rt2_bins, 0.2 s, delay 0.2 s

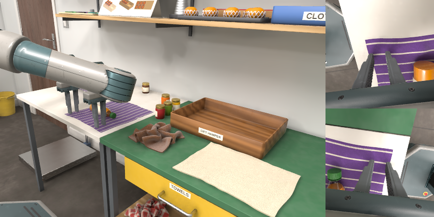R 460 -265 25, 0 0 -100, -100 2 0, 28. L 465 -28 27, 0 0 -100, 100 -2 0, 28. Base. Camera -195 -1180 529, 72 59 -36, 64 -77 3

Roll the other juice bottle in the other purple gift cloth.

0 128 128 124 128 128 128 199 128 128 124 128 128 128 199 128 128 128
